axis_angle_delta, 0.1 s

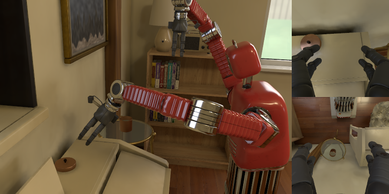R 417 -70 1224, 0 0 -100, 0 100 0, 126, tips 18 -74 147, 18 74 147, -18 74 147, -18 -74 147. L 734 282 935, 57 -6 -82, -9 -100 0, 96, tips 19 56 146, 18 -56 147, -18 -56 147, -18 56 147. Camera 400 1224 1432, 12 -94 -33, -99 -14 3

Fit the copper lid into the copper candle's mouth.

right position: 0.0 0.0 0.0; rotation: -0.47 -0.88 -0.06 0.1
left position: 1.4 5.4 -0.1; rotation: 0.12 -0.10 0.99 3.0; gripper: 9.6; thumb: 0.0 0.0 0.0; index: 0.0 0.0 0.0; middle: 0.0 0.0 0.0; ring: 0.0 0.0 0.0
